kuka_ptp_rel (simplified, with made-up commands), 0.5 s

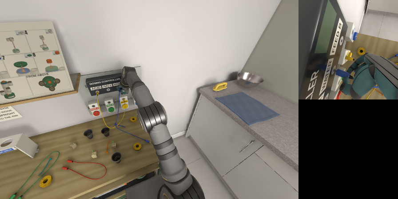R joints -12 41 -15 53 26 62 115, 675 114 300, 57 69 -45, -7 -50 -86, 2, tips 14 28 90, 15 48 92, 6 38 53. Torso joints 582. Base. Head -20 40. Camera 20 130 744, 72 -26 -64, -34 -94 0

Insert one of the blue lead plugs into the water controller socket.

PTP_REL {A1 0.25, A2 0.81, A3 0.03, A4 -1.29, A5 0.06, A6 0.47, A7 0.14}
GRIP(0.0)
